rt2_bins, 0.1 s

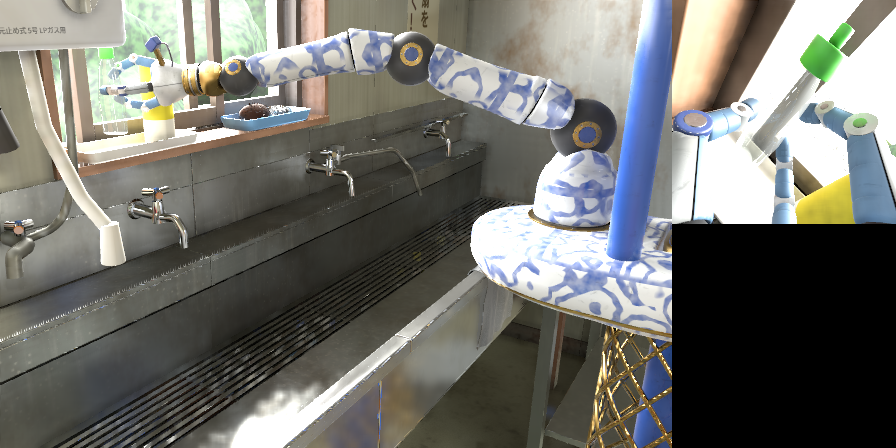R 851 406 590, 88 46 -10, 47 -88 8, 38, tips 0 -32 147, 20 12 145, -23 13 145. Camera -205 1181 716, 54 -78 -31, -82 -57 0

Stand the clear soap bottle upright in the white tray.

0 128 128 122 128 128 128 214 128 128 128 128 128 128 128 128 128
